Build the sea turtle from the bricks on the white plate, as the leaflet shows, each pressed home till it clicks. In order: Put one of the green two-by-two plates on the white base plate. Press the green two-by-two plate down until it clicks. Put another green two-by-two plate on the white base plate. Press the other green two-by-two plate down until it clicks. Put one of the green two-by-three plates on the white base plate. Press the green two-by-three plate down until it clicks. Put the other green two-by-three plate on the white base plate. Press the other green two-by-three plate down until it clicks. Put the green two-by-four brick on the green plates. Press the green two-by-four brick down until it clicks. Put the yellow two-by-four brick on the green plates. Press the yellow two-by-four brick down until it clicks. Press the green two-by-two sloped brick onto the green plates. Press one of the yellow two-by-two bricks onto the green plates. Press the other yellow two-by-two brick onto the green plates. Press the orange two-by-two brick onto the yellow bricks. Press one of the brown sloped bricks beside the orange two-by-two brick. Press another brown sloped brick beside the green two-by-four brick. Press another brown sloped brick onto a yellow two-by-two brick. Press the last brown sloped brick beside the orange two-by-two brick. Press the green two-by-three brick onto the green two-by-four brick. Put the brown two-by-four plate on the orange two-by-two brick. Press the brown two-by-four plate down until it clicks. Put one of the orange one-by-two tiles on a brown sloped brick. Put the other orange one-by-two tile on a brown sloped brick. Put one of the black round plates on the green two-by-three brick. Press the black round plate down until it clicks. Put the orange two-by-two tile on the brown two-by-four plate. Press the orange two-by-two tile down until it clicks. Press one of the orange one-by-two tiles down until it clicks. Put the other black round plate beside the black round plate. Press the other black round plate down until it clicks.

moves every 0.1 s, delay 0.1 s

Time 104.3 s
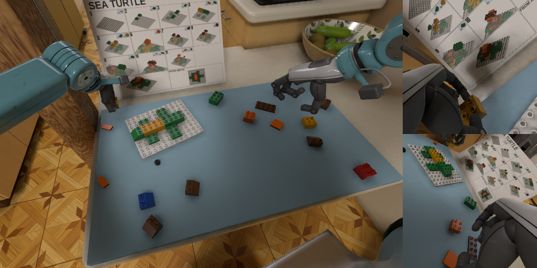C552 R560585338500600500425500566026t516519606i516576608m507544574e628516275 L437603359500600500527500404016t517475607i518433608m506456563e414550268 E476552

L529496483499528499500
L531497482499529500500
L531498482499529500500e494499496
L530499482499529500500
L529499482499529500500
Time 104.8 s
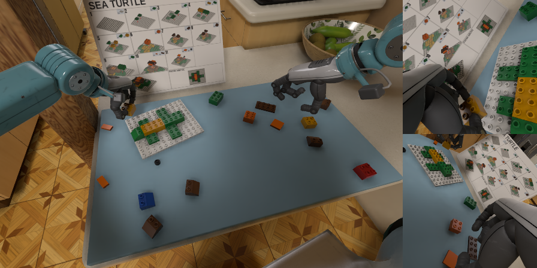C552 R560585338500600500425500566026t516519606i516576608m507544574e628516275 L454601348499600499472498404016t517475607i518433608m506456563e408551265 E476552

L530500482499528499500
L529500484500527499500
L527501485500525500500
L524501486499523500500
L521501487499520500500
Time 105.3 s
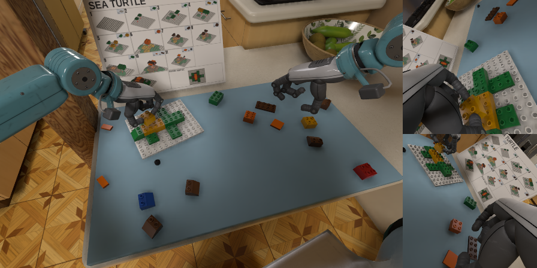C552 R560585338500600500425500566026t516519606i516576608m507544574e628516275 L468601340499600499433498426016t517475607i518433608m506456563e410553266 E476552

L518502489500518500500
L514506491500514500500
L509510494499509500500
L506511497499505500500e505502502
L502510499
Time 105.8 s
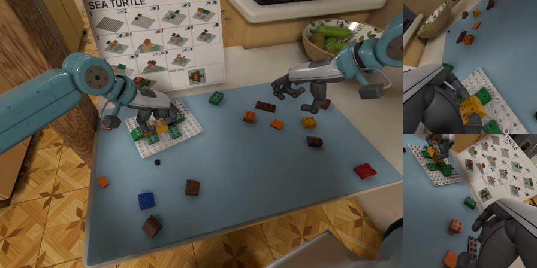C552 R560585338500600500425500566026t516519606i516576608m507544574e628516275 L476603335498600498415497448016t517475607i518433608m506456563e414556267 E476552

L500508500
hold
L500502500
hold
hold
hold
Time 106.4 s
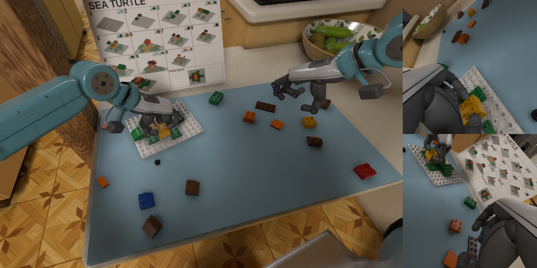C552 R560585338500600500425500566026t516519606i516576608m507544574e628516275 L477607335498600498414497449016t517475607i518433608m506456563e415557268 E476552

L499500502501500501500
L498500503501499501500
L498501503
L498502502500499501500
L499504501
L499506501
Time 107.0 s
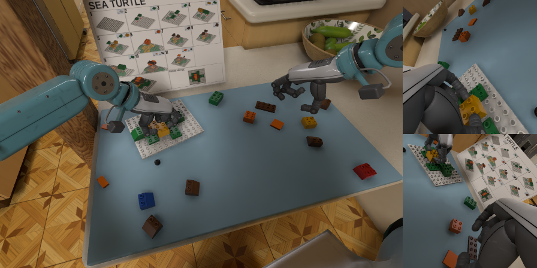C552 R560585338500600500425500566026t516519606i516576608m507544574e628516275 L476607336497600499414496449016t517475607i518433608m506456563e415556268 E476552

L499506501
L500504501
L500503500
L500504500
L499504500
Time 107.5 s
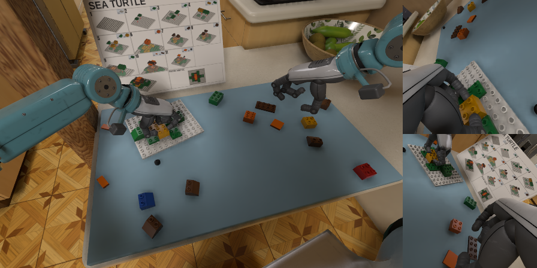C552 R560585338500600500425500566026t516519606i516576608m507544574e628516275 L476610336496600499414496448016t517475607i518433608m506456563e416558268 E476552

L499504500
hold
hold
L499506499t500488495i502514494
L499508499498500500500t500483493i503518492
L498511499497500500500i503518491m500499500
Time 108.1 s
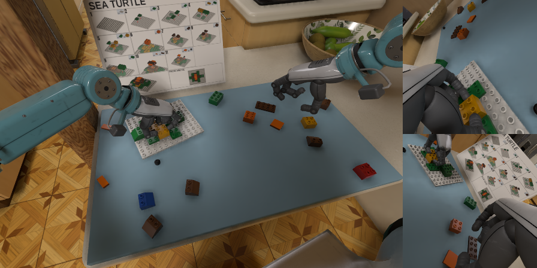C552 R560585338500600500425500566026t516519606i516576608m507544574e628516276 L476610336497600499414497448016t517475607i518433608m506456563e416558268 E476552

L498512499497500501500
L498513498497500501500
L497515498496500501500
L497515498
hold
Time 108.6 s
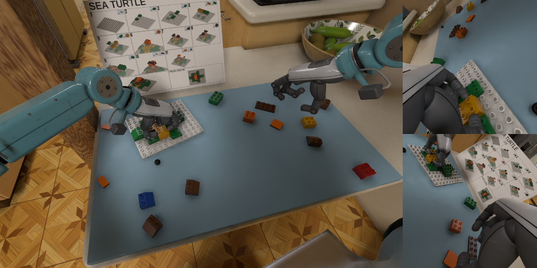C552 R560585338500600500425500566026t516519606i516576608m507544574e628516276 L476611336498600495414495449017t517475607i517433607m506455563e417559269 E476552

hold
R507500502500495500500 L498507499499500501500t501491497i502509497
R516500504500488500500 L499501500t500499500i500501500
R528503507500481500500 L500500500t500501500i500499500
R535508507500475500500 L500498500t499502500i499498500
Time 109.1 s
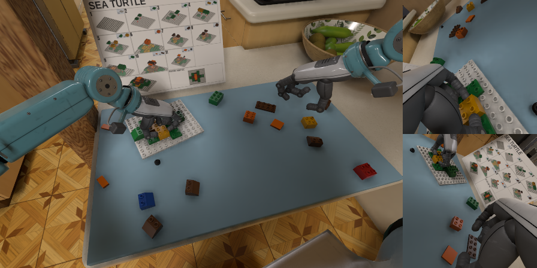C552 R564585338500600500418500557026t516519606i516576608m507544574e629517274 L476611336497600495414495449017t517475607i518433607m506455563e417559268 E476552

R540513507500471500500 L500490500t499503501
R540517507500470500500 L497479498500499500500t499504501i499497500
R538521507500472500500 L485471488501495500500t499505500i499494500m500501504
R534524506500475499500 L472469477501491500500t500504499m500500506e460482479
R526526505501480499500 L462472469500488499500m500500506e452483469
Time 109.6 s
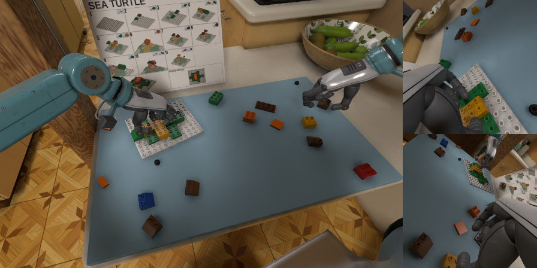C552 R584594342499600500401499511026t516519606i516576608m507544574e630527277 L472602333497600495417495445025t516481607i517427607m506455565e413555267 E476552

R519527504500485499500 L458477464500487499500m500500506
R511523502500492499500 L455483462500486500500m500501505
R505517501500497499500 L454486461500485500500m500501504
R502509500 L453487461500485499500
L453489461500485499500e468491445
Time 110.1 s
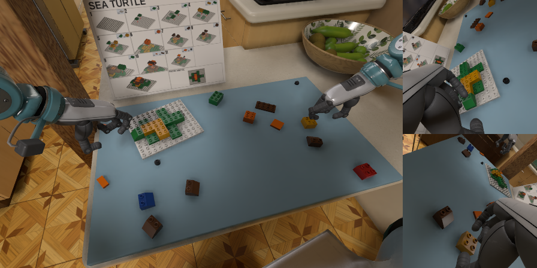C552 R592605344499600500400499492026t516519606i516576608m507544574e629535284 L447590312499600497435497424027t516482606i516425607m506456574e385548240 E476552

L453491461500485500500e474489444
L454492461500485500500
L454492461500485500500
L453493460500485500500
L453494460500485500500
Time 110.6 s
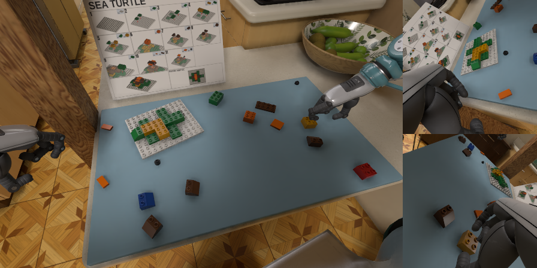C552 R592605344500600500400500492026t516519606i516576608m507544574e629535284 L424586293500600498457498410027t516482606i516425607m506456574e376544215 E476552

L453496461500485500500
L454496462500486500500
L455497462500486501500
L458498465500487501500
L463499469500488500500
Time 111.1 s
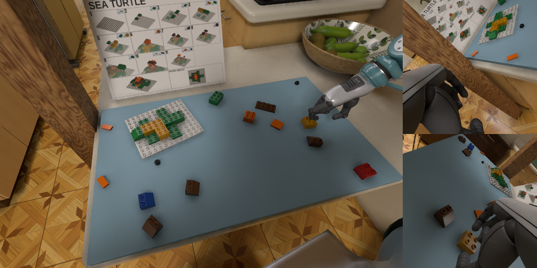C552 R592605344500600500400500492026t516519606i516576608m507544574e629535284 L398584271500600500484500401027t516482606i516425607m506456574e379537177 E476552

L470501475500490500500
L476502480500492501500
L482503485500494501500e509498483
L488503490500496500500e506500489
L494502496e502501496
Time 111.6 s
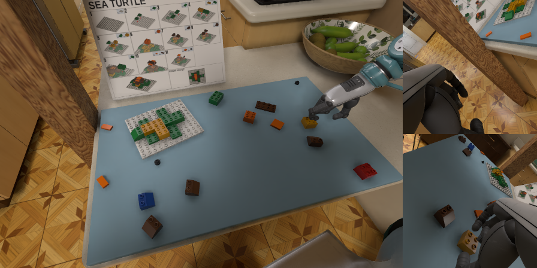C552 R592605343500600500400500492026t516519606i516576608m507544574e629535283 L386584261500600500498500400027t516482606i516425607m506456574e385534165 E476552

L498501499
hold
hold
R493502503500499500500
R487505506
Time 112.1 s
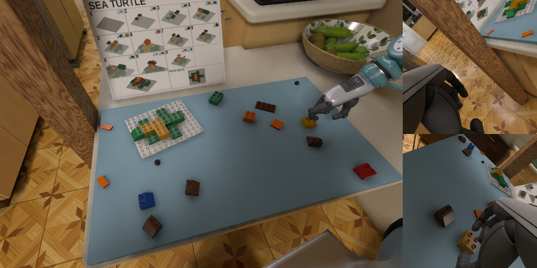C552 R592605344500600500400500492026t516519606i516576608m507544574e629535284 L386585261500600500498500400027t516482606i516425607m506456574e385535165 E476552

R485510508
R487514507
R491515504
R496513501
R500508500
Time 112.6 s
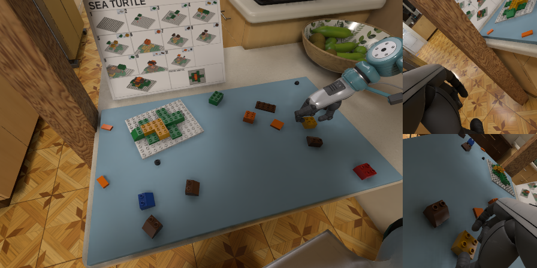C552 R585612347500600500400500491026t516519606i516576608m507544574e626541288 L386585261500600500498500400027t516482606i516425607m506456574e385535165 E476552

hold
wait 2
Rt501505500i501495500
hold
Ri501495500
Ri500495500
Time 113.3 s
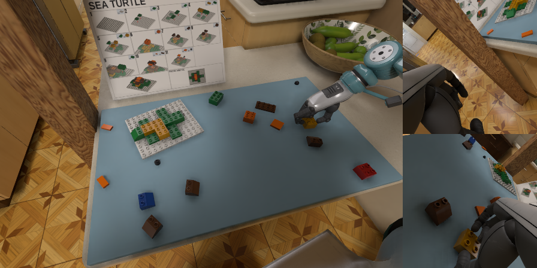C552 R586613347500600500400500491021t517522606i517572608m507544574e626541288 L386585261500600500498500400027t516482606i516425607m506456574e385535165 E476552

Ri500495500
Rt500501500i500495500
Rt500499500i500499500
Rt500503499i501497498m500500498
Rt500507498i501494497m500500497
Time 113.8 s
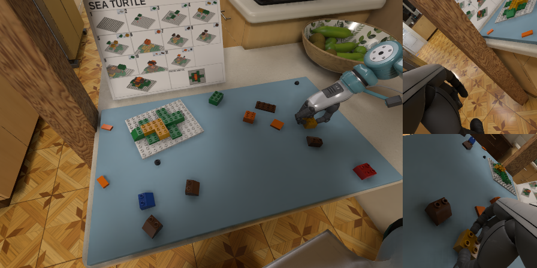C552 R586613347500600500400500491017t517523606i517567608m507544574e626541288 L386585261500600500498500400027t516482606i516425607m506456574e385535165 E476552

Rt500508498i501493497m500500497
R500498500t500509497i501491497m500500497
R500494501t501509497m500500497
R500490501m500500497
R500486500m500500497
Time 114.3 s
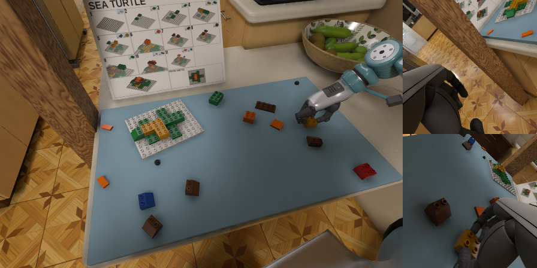C552 R586612347500600500400500491016t517525606i517567608m507544570e626541288 L386585261500600500498500400027t516482606i516425607m506456574e385535165 E476552

R500486500
R500488500m500500497
R500492500
R500496500m500500497
hold
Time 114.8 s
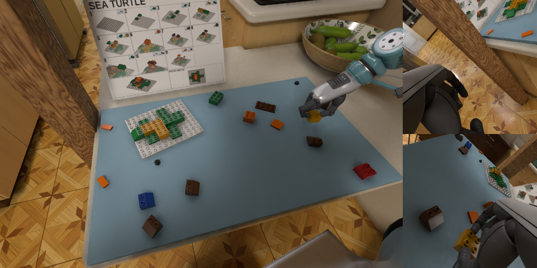C552 R586605347500600500400500492015t518525607i517567608m507544565e627539287 L386585261500600500498500400027t516482606i516425607m506456574e385535165 E476552

hold
R490496500500499500500t500508497m500501499
R477492500500497500500
R460490501500495499500
R447491502500494499500
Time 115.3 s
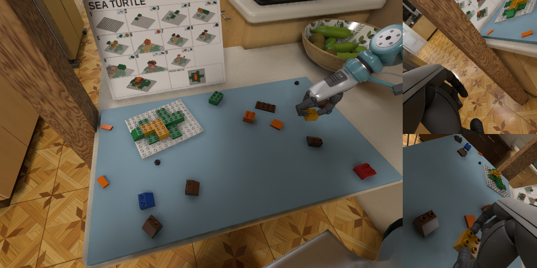C552 R581603347500600500401500490016t517525607i517567608m507545563e626539288 L386585261500600500498500400027t516482606i516425607m506456574e385535165 E476552

R439494502500494500500
R437495502500493500500
R436496502500493500500
R435497502500493500500e466520532
R436498502500493501500
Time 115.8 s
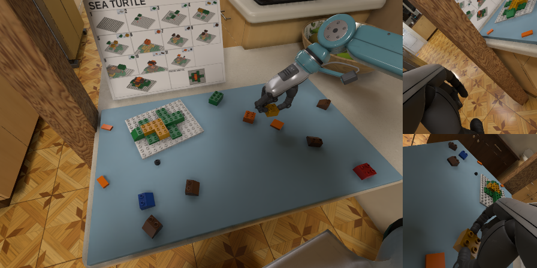C552 R550600348501600500403501478016t517525607i517567608m507545563e616551301 L386585261500600500498500400027t516482606i516425607m506456574e385535165 E476552

R436498502501493500500
R436499501501493500500
R436499502500493500500
R436500502500492500500
R436500502501492500500e443502520
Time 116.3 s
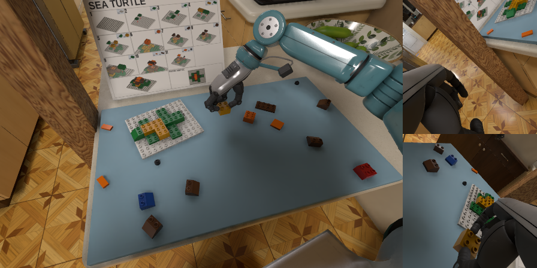C552 R516599349501600500406501465016t517525607i517567608m507545563e592559317 L386585261500600500498500400027t516482606i516425607m506456574e385535165 E476552

R437501501501493500500e442498515
R439501502500494501500
R444502501500494501500
R449503501501494500500
R456503501501495500500
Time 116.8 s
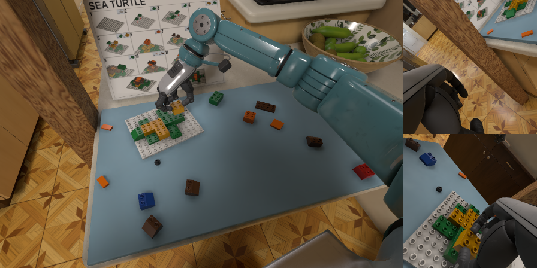C552 R483600350501600500412501453016t517525607i517567608m507545563e560559324 L386585261500600500498500400027t516482606i516425607m506456574e385535165 E476552

R463505501501496500500
R477512501
R489517501501499500500
R497517501
R499512500
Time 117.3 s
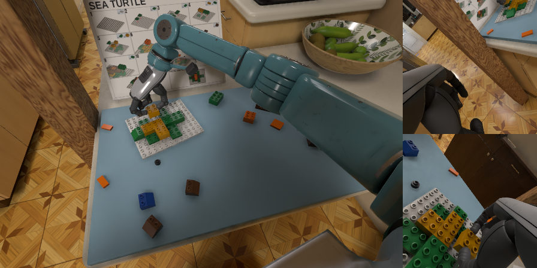C552 R467605351502600501415502448016t517525607i517567608m507545563e540558322 L386585261500600500498500400027t516482606i516425607m506456574e385535165 E476552

R500507500
hold
hold
R500500500
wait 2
R500500499
R501501499
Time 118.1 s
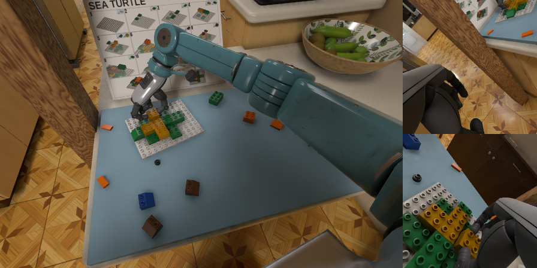C552 R467608351502600501415502448016t517525607i517567608m507545563e540559321 L386585261500600500498500400027t516482606i516425607m506456574e385535165 E476552

R501501499
R500501499499500500500
R500502499
R500503499
R500503499
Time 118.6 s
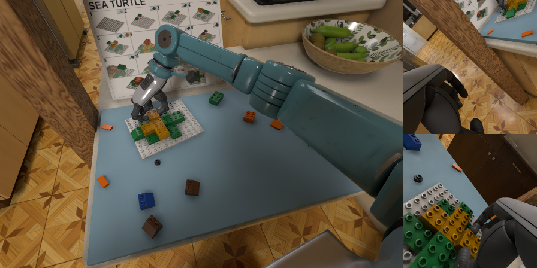C552 R467609350502600500415502448016t517525607i517567608m507545563e540560321 L386585261500600500498500400027t516482606i516425607m506456574e385535165 E476552

R500502499
R501503500
R501504500500500499500
R500504500
hold
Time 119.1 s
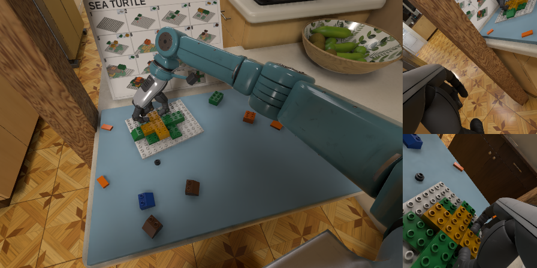C552 R468610350503600501415502448016t517525607i517567608m507545563e540561321 L386585261500600500498500400027t516482606i516425607m506456574e385535165 E476552

hold
R501505500t500513495i503486494
R501508500t500517493i503482492
R501510499500500499500i503482491
R502512500t500518492
R502513500t501518492i504481491
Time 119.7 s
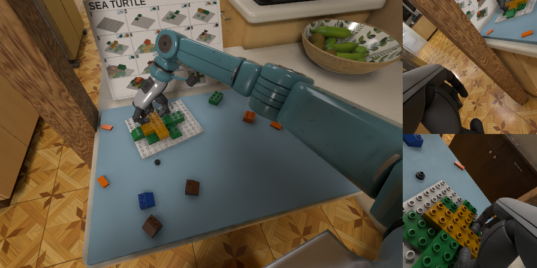C552 R467611350502600501415503448016t517525606i517567607m507545563e540561321 L386585261500600500498500400027t516482606i516425607m506456574e385535165 E476552

R503515499500500498500
R503515499
hold
hold
R502508499500499498500t500514495i500486494
R500501500500499499500t500505499i500495499
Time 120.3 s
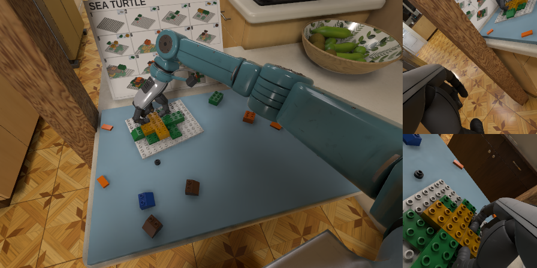C552 R467612351502600501414502449016t519525606i520567607m507545563e540561321 L386585261500600500498500400027t516482606i516425607m506456574e385535165 E476552

R500500500t500499500i501500500
R500499500t500498500i501501500
R504491499500501500500t500497500i500502500e510495504
R511483500500504500500t500497500i500503500
R530482500500510500500t499495500i499507500m500500502
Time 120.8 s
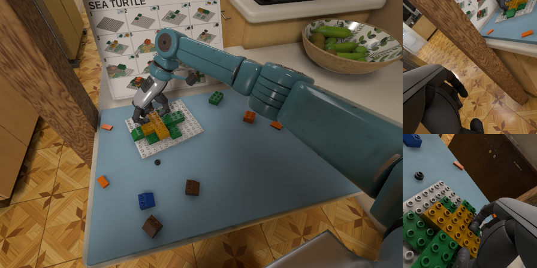C552 R468610350503600500414503449019t518523607i520568608m507545563e541560321 L386585261500600500498500400027t516482606i516425607m506456574e385535165 E476552

R548487499500517501500i498506500m500499505
R561492498500521501500t498497500i497504500m500500506
R565494497499522501500m500500506
R565496496499522501500t499500500m500500506e576497484
R565498497500522501500e573491477
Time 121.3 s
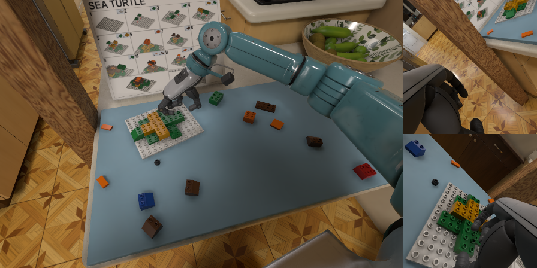C552 R493603349502600500403502477027t517518607i517575608m507544569e575562322 L386585261500600500498500400027t516482606i516425607m506456574e385535165 E476552

R566499497500522501500i499500500m500499503e568487471
R565500498499522501500e562483467
R561501498499521500500
R555502498500519500500
R546503498500516500500
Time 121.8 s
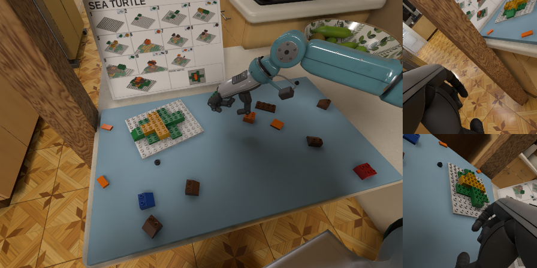C552 R527603348500600500401500517026t516518607i516575608m507543574e610555306 L386585261500600500498500400027t516482606i516425607m506456574e385535165 E476552

R537504499500513500500
R526505500500509500500
R518505500500505500500
R509504499499503500500
hold
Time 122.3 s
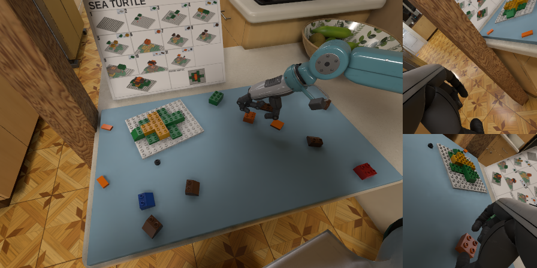C552 R544605347500600500407500538026t516518607i516575608m507543574e622546295 L386585261500600500498500400027t516482606i516425607m506456574e385535165 E476552

hold
hold
R496501506
R492504512
R489510514501499499500
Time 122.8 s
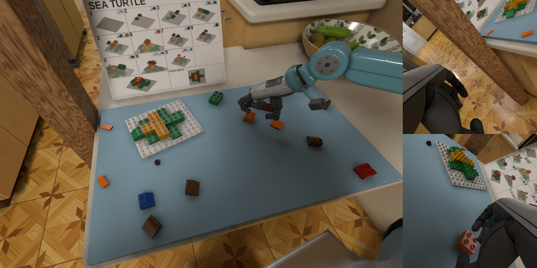C552 R544606349500600500408500539026t516518607i516575608m507543574e621548296 L386585261500600500498500400027t516482606i516425607m506456574e385535165 E476552

R490514513
R494515508
R498513503
R501508500
hold
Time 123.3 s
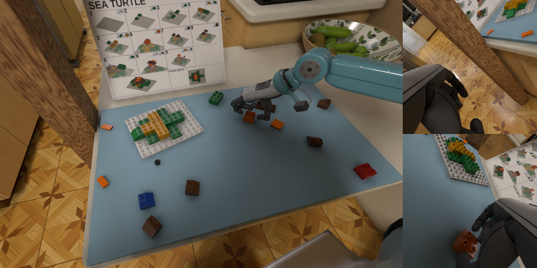C552 R541612353501600500407501538026t516518607i516575608m507543574e617552299 L386585261500600500498500400027t516482606i516425607m506456574e385535165 E476552

R500500500
hold
Rt500503500i500497500
Rt501505500i501495500
hold
Ri500495500
Ri500495500
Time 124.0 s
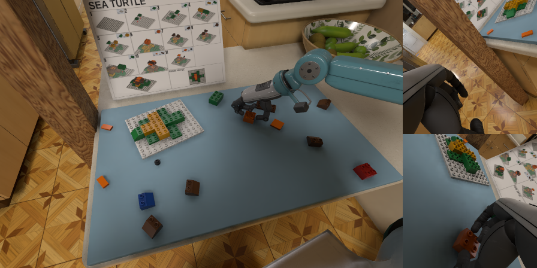C552 R541612353501600501407500538020t517522607i517571608m507543574e617553299 L386585261500600500498500400027t516482606i516425607m506456574e385535165 E476552

Rt500501500i501495500
Rt500503500i500499500
Rt499502499i500498499
Rt500505498i501495498m500500497
Rt500507497i501492496
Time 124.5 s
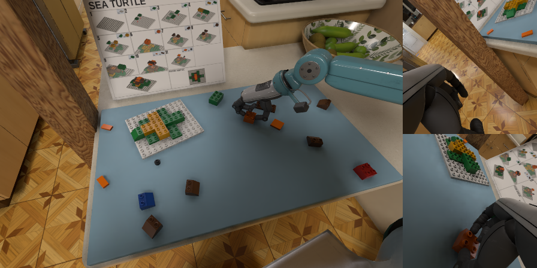C552 R541612353501600501407500538016t517524606i517567608m507543574e617553299 L386585261500600500498500400027t516482606i516425607m506456574e385535165 E476552

Rm500500497
R500496500t501508497i502490496m500500497
R500492500m500500497
R500487500m500500497
R500485500m500500497
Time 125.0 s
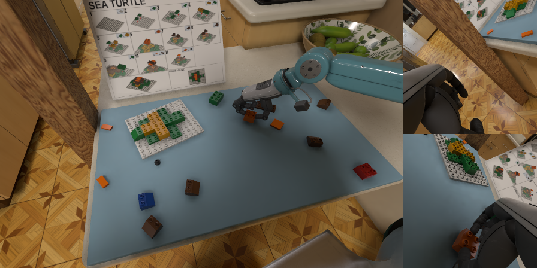C552 R541611353501600501407500538015t518525607i518567608m507544569e617552299 L386585261500600500498500400027t516482606i516425607m506456574e385535165 E476552

R500487500
R500490500m500500497
hold
R500498500
Rm500501498
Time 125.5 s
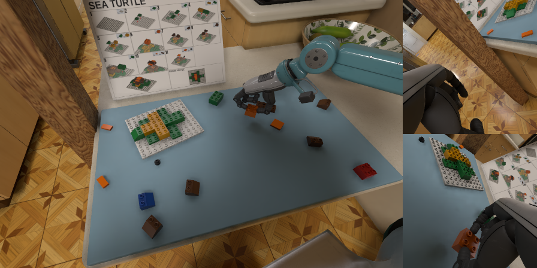C552 R541605353501600501407500538015t518525607i518567608m507544564e618550299 L386585261500600500498500400027t516482606i516425607m506456574e385535165 E476552

hold
R499499500500501500500
R492495499500503500500
R482491498500505500500
R467490496500508500500
R454491494500512500500
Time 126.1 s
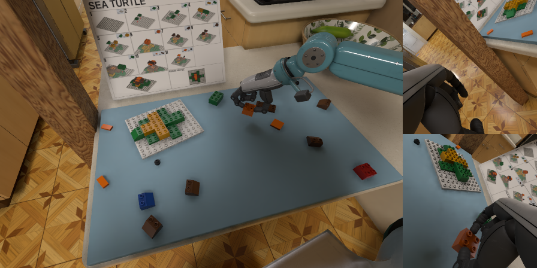C552 R538603352501600500409500542016t518525607i518567608m507545563e617551300 L386585261500600500498500400027t516482606i516425607m506456574e385535165 E476552

R446493493500514499500e467515526
R443494492500515500500
R442496492500516500500
R442498492500516500500
R444498493500516500500
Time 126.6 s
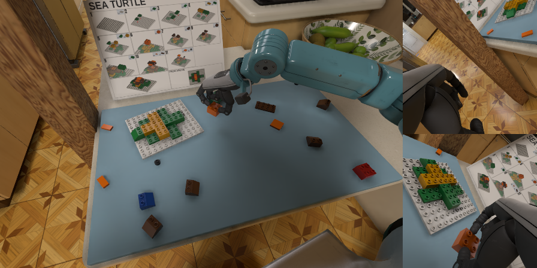C552 R510600349502600500422501563016t518525607i518567608m507545563e598560314 L386585261500600500498500400027t516482606i516425607m506456574e385535165 E476552

R448499493500515500500
R453500493500513500500
R458501494500511500500e452503509
R464502495500510499500
R469503496500509500500
